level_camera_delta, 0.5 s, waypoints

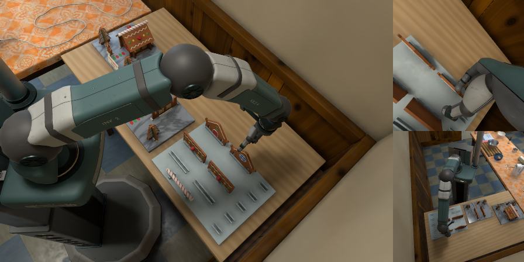R 242 846 380, -44 80 -41, 58 60 55, 23, tips 16 8 124, 20 49 107, 6 44 68. Base. Camera 998, 7 89 45, 100 -8 0

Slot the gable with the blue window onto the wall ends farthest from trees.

R519511486500508499501t499499501i500500500m500500501 B500500500
